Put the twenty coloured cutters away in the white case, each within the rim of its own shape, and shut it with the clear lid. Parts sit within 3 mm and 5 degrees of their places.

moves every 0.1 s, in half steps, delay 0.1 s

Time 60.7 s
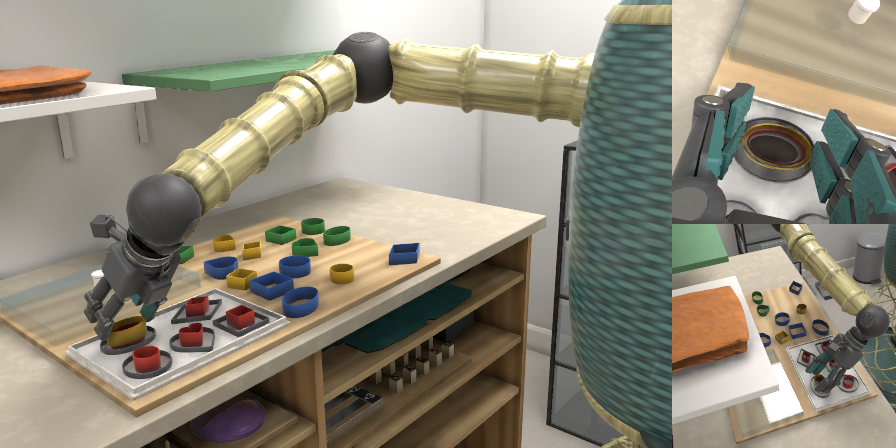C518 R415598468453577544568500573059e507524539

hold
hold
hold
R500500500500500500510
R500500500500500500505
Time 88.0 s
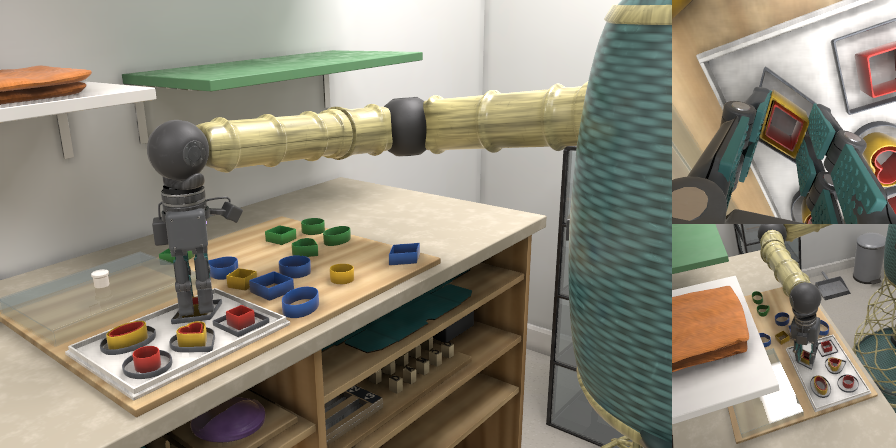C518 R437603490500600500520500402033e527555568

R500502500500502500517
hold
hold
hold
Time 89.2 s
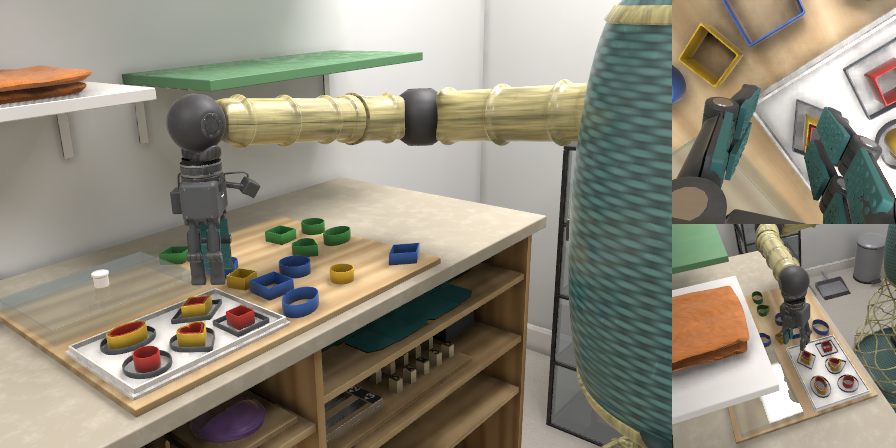C518 R444595503500600500490500400050e535552576

R537506582500550500500e563506550
R529518562500538500500e548510535
R516522534502522499500e527516517
R507512512501510497500e510508506
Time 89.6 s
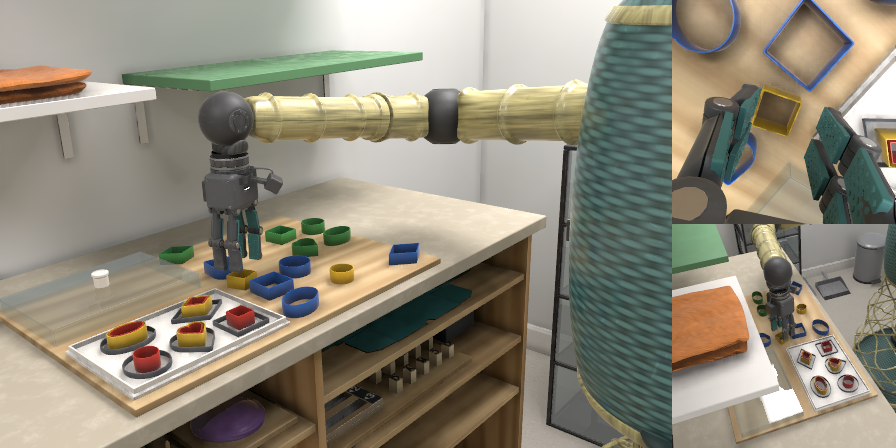C518 R451597519499600500458499409050e548554587

R501502502
R500498500
hold
R499508498
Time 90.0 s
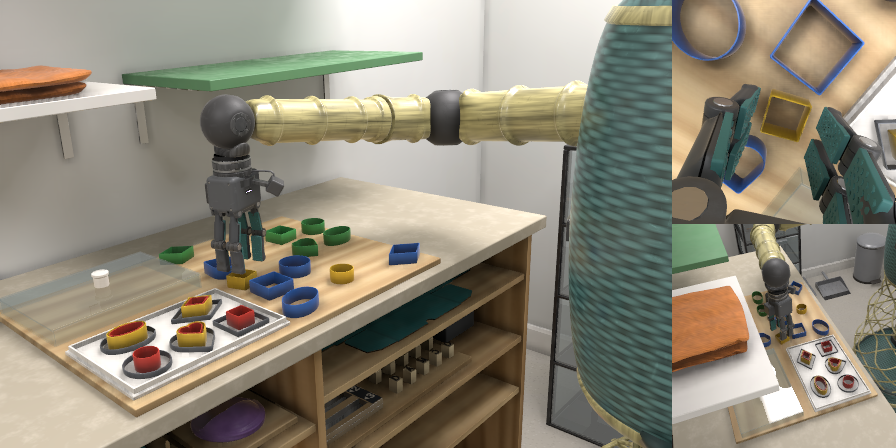C518 R451598520500600500456500410050e549555588

R497520499
R497528499500502500500
R500524500e501518497
R500516500e502512499
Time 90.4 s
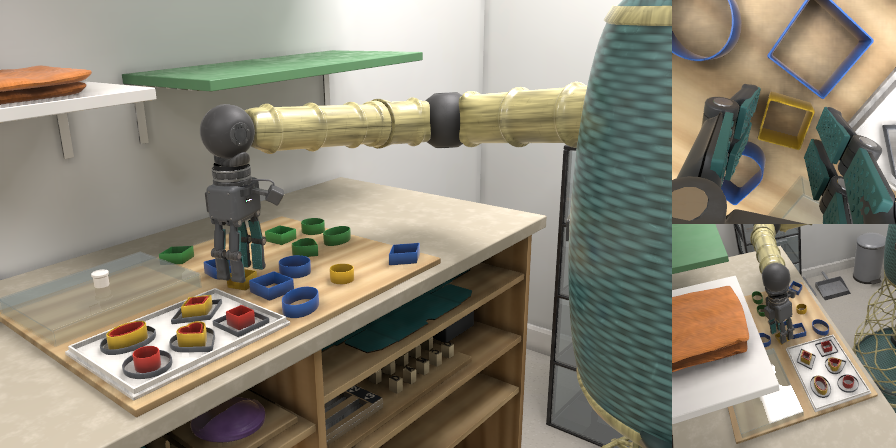C518 R451603520501600500455500411050e549556587

Re503504501
hold
hold
hold
R499500498500500500485
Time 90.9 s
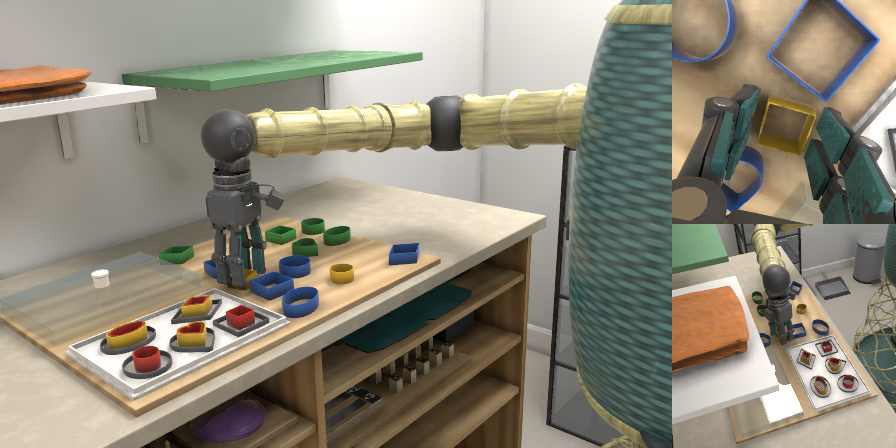C518 R451604520500600500455500411050e550558587

hold
hold
R500500500501500502496
R500486500
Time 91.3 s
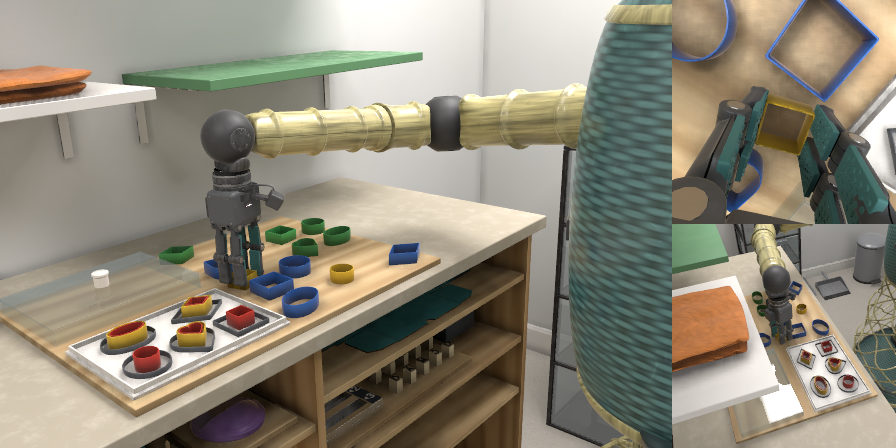C518 R451604520500600500455500411038e549558587

R500460500500500500500e496482500
R502448487500502500500e489476497
R504454466500506500500e481480490
R507472442500512500500e474470485
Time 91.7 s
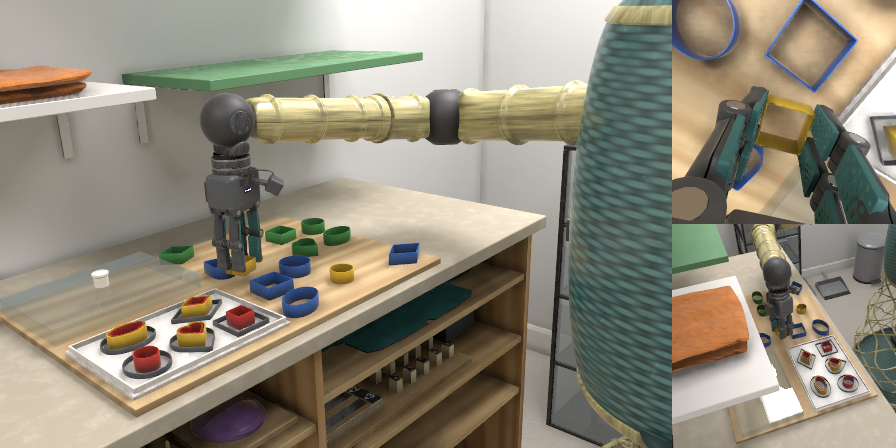C518 R451596518499600500454500411038e549555587

R509488420499518498500e466460479
R512496408499520498500e460474472
R512500403500520500500e456496465
R512500403500520500500e453506459
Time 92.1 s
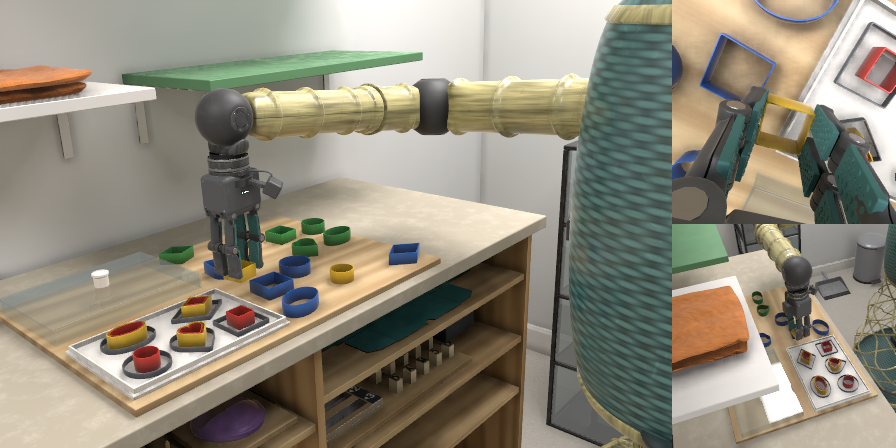C518 R453594501500600500443500418038e542548583

R513500405500520500500e455508458
R512504416500518500500e462508463
R507510437500512500500e470508469
R504512461498508501500
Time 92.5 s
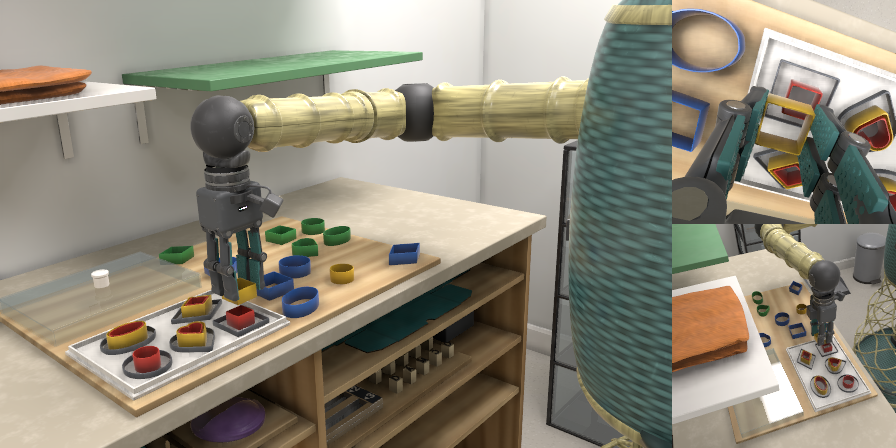C518 R455595482500600501432501427038e532549574

hold
hold
hold
hold
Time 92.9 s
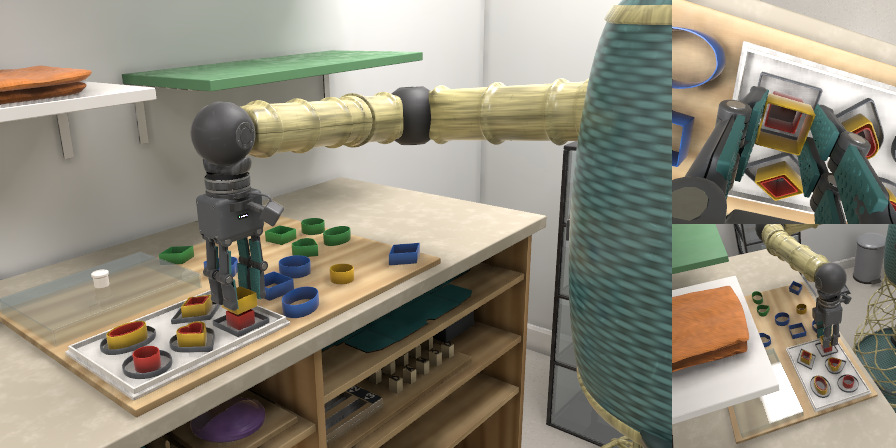C518 R456596479500600500430500428038e530551572

R500502500
R501504502500498500500
R501510502
R502518499
R502524499
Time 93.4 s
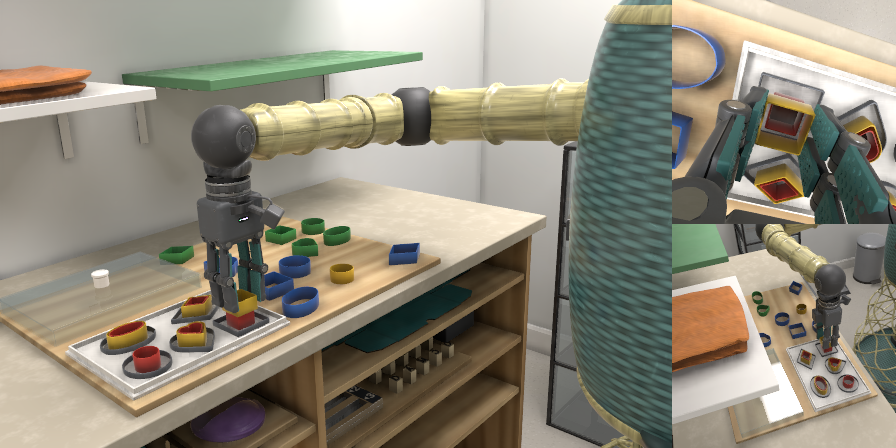C518 R456598479500600500431500428038e531551572

R500524500500498500500e502516499
R500520500e502516499
R500514500e503512501
R500506500
